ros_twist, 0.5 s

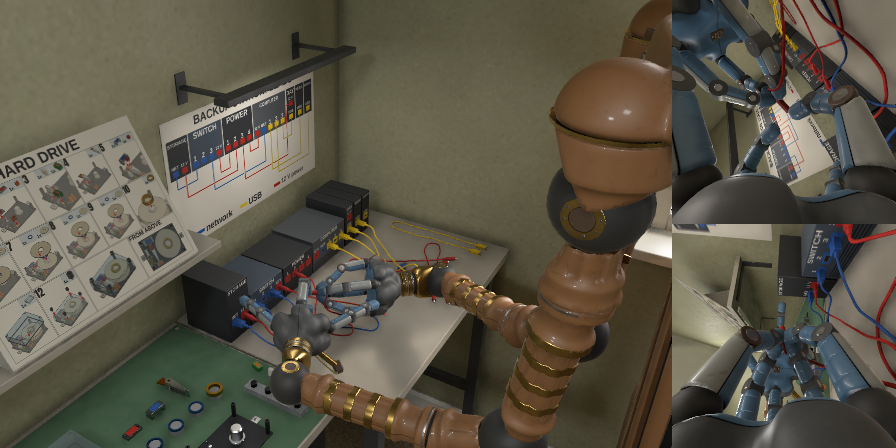R 663 -14 131, 76 65 -1, -43 50 -75, 0, tips 0 -9 178, 11 0 174, 1 10 178, -14 1 176. L 675 31 137, 45 -89 -2, -3 1 -100, 25, tips 0 23 162, 150 0 154, 0 -22 163, -145 0 159. Base. Camera -13 1035 1011, 45 -74 -49, -85 -52 0

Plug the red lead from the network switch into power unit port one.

right_twist: {linear: {x: 0.052, y: -0.067, z: -0.020}, angular: {x: -0.95, y: -0.25, z: -0.26}}
right_gripper: {position: 0.000}
right_thumb: {thumb_x: 0.000, thumb_y: 0.000, thumb_z: 0.000}
right_index: {index_x: 0.000, index_y: 0.000, index_z: 0.000}
right_middle: {middle_x: 0.000, middle_y: 0.000, middle_z: 0.000}
right_ring: {ring_x: 0.000, ring_y: 0.000, ring_z: 0.000}
left_twist: {linear: {x: -0.019, y: 0.089, z: 0.070}, angular: {x: -0.03, y: 0.91, z: 0.34}}
left_gripper: {position: 0.025}
left_thumb: {thumb_x: 0.000, thumb_y: 0.000, thumb_z: 0.000}
left_index: {index_x: -0.013, index_y: 0.000, index_z: 0.014}
left_middle: {middle_x: 0.000, middle_y: 0.000, middle_z: 0.000}
left_ring: {ring_x: -0.002, ring_y: 0.000, ring_z: -0.002}
cmd_vel: {linear: {x: 0.000, y: 0.000}, angular: {z: 0.000}}
